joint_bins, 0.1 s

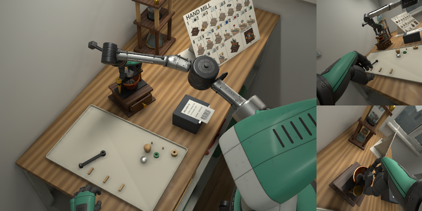R joints 120 34 -103 46 68 -116 112, 617 -430 1015, 0 -1 -100, -36 -93 1, 20, tips 16 22 107, 17 69 109, 7 45 63, -10 42 56, -22 42 51. L joints 67 48 -43 94 115 -57 -35, 564 85 968, 1 -55 -83, -41 76 -51, 16, tips 15 -32 124, 21 -62 125, 4 -62 125, -13 -63 122, -28 -65 109. Torso joints 175. Base. Camera 256 473 2004, 16 -61 -78, -97 -25 -1

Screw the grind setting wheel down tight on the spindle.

128 128 128 129 128 128 128 62 128 127 128 128 128 128 128 128 128 128 128 128 128 128 128 128 128 128 128 128 128 128 42 128 128 128 128 128 128 128 128 128 128 128 128 128 128 128 128 128 128 128
